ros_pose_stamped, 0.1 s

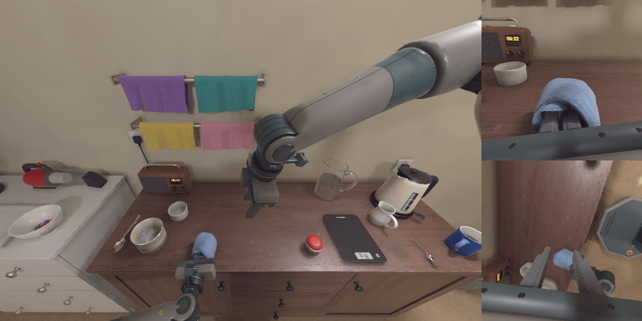R 457 -24 416, 20 15 -97, -97 -9 -22, 45. L 518 154 140, 98 0 -21, 4 -99 15, 4. Base. Head 0 35. Camera 142 1 802, 82 0 -58, 0 -100 0
right_pose: {position: {x: 0.4569, y: -0.0245, z: 0.4162}, orientation: {x: -0.737, y: 0.663, z: -0.025, w: 0.125}}
right_gripper: {position: 0.0450}
left_pose: {position: {x: 0.5179, y: 0.1543, z: 0.1404}, orientation: {x: 0.776, y: 0.061, z: 0.626, w: 0.047}}
left_gripper: {position: 0.0045}
base: {forward: 0.0000, left: 0.0000, turn_left: 0.000}
head: {pan: 0.000, tilt: 0.610}

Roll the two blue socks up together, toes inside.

right_pose: {position: {x: 0.4569, y: -0.0243, z: 0.4162}, orientation: {x: -0.737, y: 0.663, z: -0.025, w: 0.125}}
left_pose: {position: {x: 0.5147, y: 0.1477, z: 0.1364}, orientation: {x: 0.773, y: 0.095, z: 0.623, w: 0.075}}
left_gripper: {position: 0.0046}
base: {forward: -0.0001, left: 0.0001, turn_left: 0.000}
head: {pan: -0.002, tilt: 0.610}
